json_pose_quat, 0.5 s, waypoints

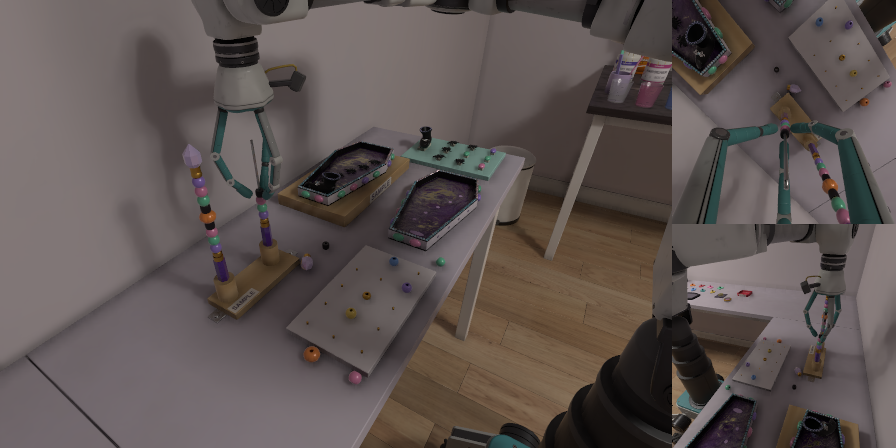R 603 35 169, 0 0 -100, -34 94 0, 23, tips 0 -17 200, 16 9 199, -15 9 199. Camera 167 430 492, 47 -67 -57, -83 -56 -3
{"arm": {"position": [0.603, 0.035, 0.169], "rotation": [0.000, 0.175, -0.985, -0.001], "gripper": 0.023, "thumb": [0.000, -0.017, 0.200], "index": [0.016, 0.009, 0.199], "middle": [-0.015, 0.009, 0.199]}}

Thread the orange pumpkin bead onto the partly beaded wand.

{"arm": {"position": [0.602, 0.036, 0.232], "rotation": [0.001, 0.173, -0.985, -0.001], "gripper": 0.036, "thumb": [0.000, -0.024, 0.199], "index": [0.021, 0.012, 0.199], "middle": [-0.021, 0.012, 0.199]}}
